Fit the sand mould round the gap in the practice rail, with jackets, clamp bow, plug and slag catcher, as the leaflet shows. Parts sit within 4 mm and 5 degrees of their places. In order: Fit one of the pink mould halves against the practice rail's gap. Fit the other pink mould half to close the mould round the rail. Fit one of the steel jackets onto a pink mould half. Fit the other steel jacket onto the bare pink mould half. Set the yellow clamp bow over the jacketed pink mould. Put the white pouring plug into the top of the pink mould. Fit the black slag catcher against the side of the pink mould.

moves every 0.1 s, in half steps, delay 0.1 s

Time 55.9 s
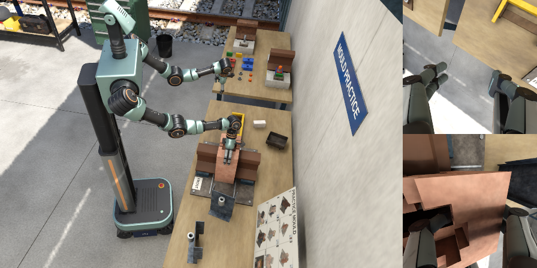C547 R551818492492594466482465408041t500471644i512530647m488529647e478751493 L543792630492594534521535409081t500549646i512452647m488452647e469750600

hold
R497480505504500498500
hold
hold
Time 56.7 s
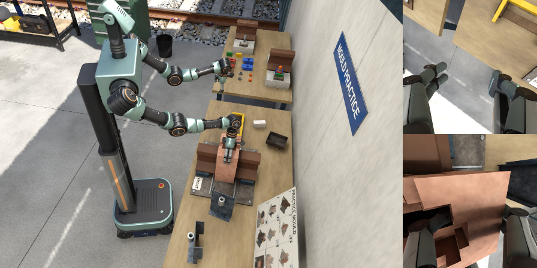C547 R551818494492593464483464409045t500468645i512530648m488530648e479750494 L543792630492594534521535409081t500549646i512452647m488452647e469750600

Rt500499500i500504500m500504500
Rt500495500i500509499m500509499
Rt500484500i500515499m500515499
Rt500481500i500514499m500514499
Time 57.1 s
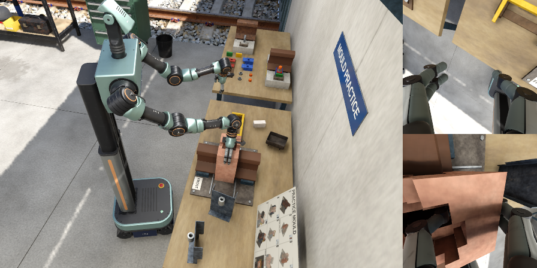C547 R551817493492593465482464408061t500460645i512539647m488539647e479749493 L543792630492594534521535409081t500549646i512452647m488452647e469750600

Rt500486500
R496500500t500497501
Rt500502500
Rt500503500
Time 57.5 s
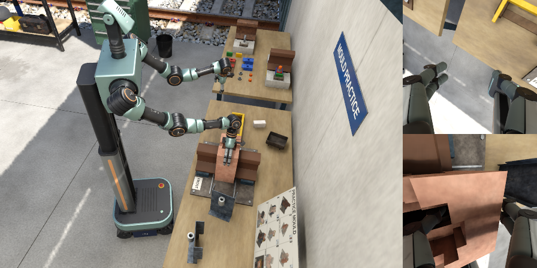C547 R551818493492593465482464408082t500448645i512548647m488548647e479750493 L543792630492594534521535409081t500549646i512452647m488452647e469750600

R496486500t500502500
R496466500
R496446500
R498428499
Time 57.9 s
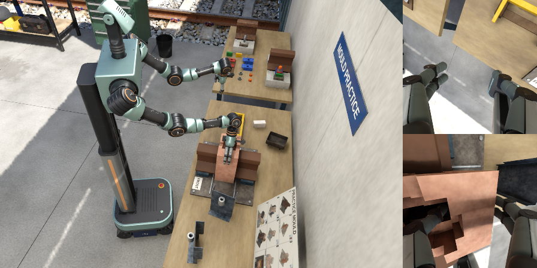C547 R551813493492593465482465408080t500451645i512548647m488548647e478750493 L543792630492594534521535409081t500549646i512452647m488452647e469750600

R498430499
R498444499
R497466498
hold
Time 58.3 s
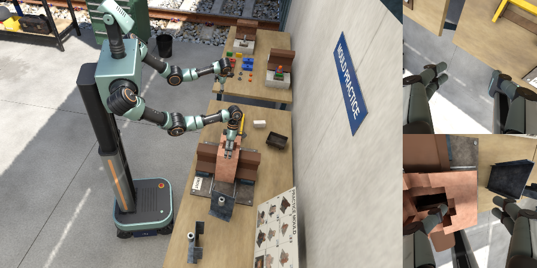C547 R551800493492594465483465408080t500451645i512548647m488548647e478750495 L543792630492594534521535409081t500549646i512452647m488452647e469750600

hold
hold
R498496499
Rt500497500i500503500m500503500
Rt500483499i500517499m500517499
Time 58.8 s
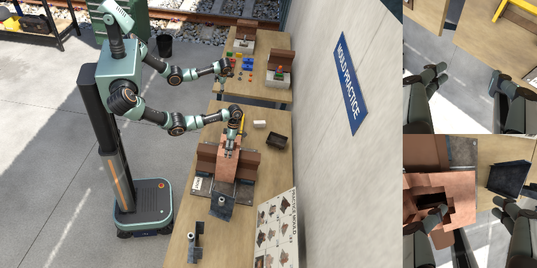C547 R551800493492593465483464408080t500451645i512548647m488548647e478750495 L543792630492594534521535409081t500549646i512452647m488452647e469750600

Rt500464492i500536493m500536493
Rt500455484i500543487m500543487
Rt500463481i500538483m500538483
Ri500524486m500524486
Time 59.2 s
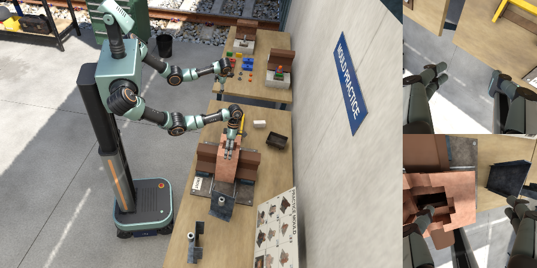C547 R551800493492593465483464408126t500412637i512585640m488585639e478750495 L543792630492594534521535409081t500549646i512452647m488452647e469750600

Rt500492494
Rt500493494
Rt500497497
R497490498501500498500t500507506i500490506m500490506
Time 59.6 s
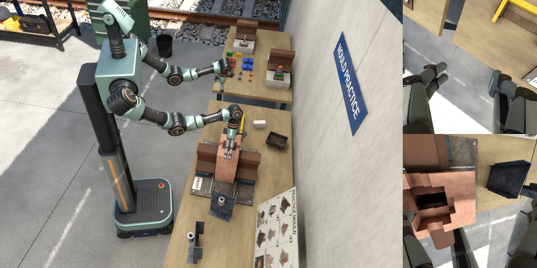C547 R551800493492593465483464408126t500398627i512602629m488602629e478750495 L543792630492594534521535409081t500549646i512452647m488452647e469750600

R498476496502496497500t500512509i500487508m500487508
R501474491502490492500t500512510i500487508m500487508
R507482481505482489500t500512509i500489507m500489507
R512490472508474484500t500505503i500497501m500497501
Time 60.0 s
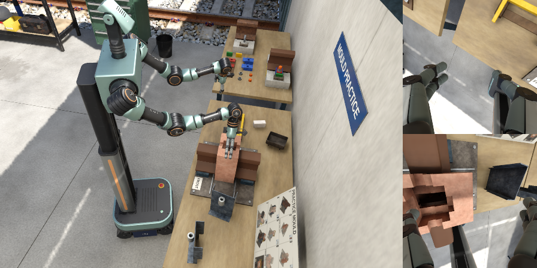C547 R552796492498594467486467407126t500409635i512590636m488590636e475753494 L543792630492594534521535409081t500549646i512452647m488452647e469750600

R514496469509470482500t500516508i500488506m500488506
R512500465510468480500t500501500i500498501m500498501
R513502463512468481500t500513506i500490505m500490505
R511502462512470481500t500496499i500503500m500503500
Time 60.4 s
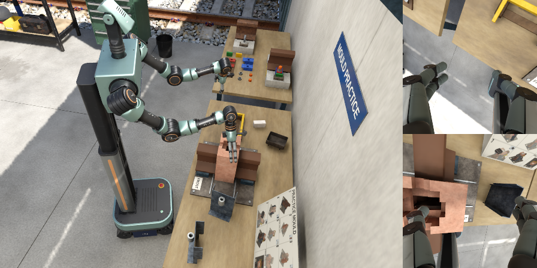C547 R555795487515595474501473404126t500420641i512582641m488582641e469759490 L543792630492594534521535409081t500549646i512452647m488452647e469750600

R511502460512468481500t500504503i500497502m500497502
R505500458512470484500t500519507i500485506m500485506
R501498453514470485500t500496498i500501500m500501500
R497496449515468483500
